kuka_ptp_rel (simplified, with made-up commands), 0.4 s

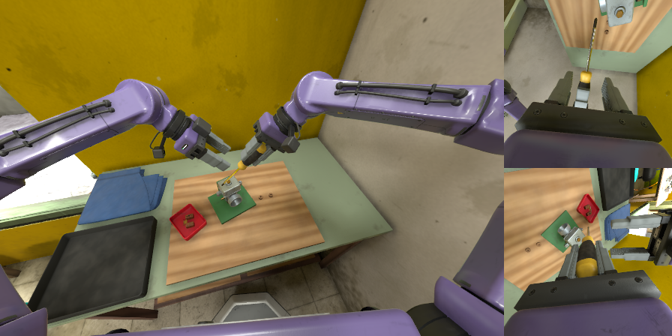R joints 139 38 55 105 -9 -62 54, 461 -23 321, -1 62 -78, -7 78 62, 30. L joints 115 50 83 107 -26 -74 -16, 462 48 327, 0 -67 -74, 100 1 -1, 55. Torso joints 688. Base. Camera 129 -6 642, 67 -4 -74, -7 -100 0

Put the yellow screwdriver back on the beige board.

R: PTP_REL {A1 0.03, A2 3.59, A3 -0.93, A4 2.68, A5 -0.56, A6 2.91, A7 -0.50}
R: GRIP(0.0)
L: PTP_REL {A1 0.36, A2 -1.82, A3 0.78, A4 -0.92, A5 0.23, A6 -0.23, A7 1.37}
